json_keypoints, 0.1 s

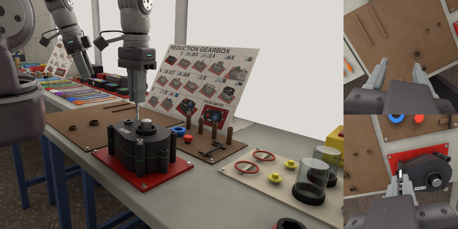R 365 -110 1023, 0 -1 -100, 1 -100 1, 11. L 374 192 1047, 24 -17 -95, -59 -80 -1, 57. Base. Camera 13 -607 1168, 66 69 -30, 73 -69 3
{"right": {"points": [365.4, -109.7, 1142.6, 365.1, -94.8, 1022.5, 365.4, -126.2, 1022.7]}, "left": {"points": [345.1, 212.9, 1161.2, 351.7, 161.2, 1046.5, 397.3, 222.9, 1046.9]}, "base": [0.0, 0.0, 0.000]}

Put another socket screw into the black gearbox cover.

{"right": {"points": [365.3, -109.5, 1137.9, 363.2, -100.6, 1017.9, 367.2, -120.2, 1018.0]}, "left": {"points": [344.8, 212.9, 1161.2, 351.5, 161.3, 1046.5, 397.0, 223.0, 1047.0]}, "base": [0.1, 0.1, 0.000]}
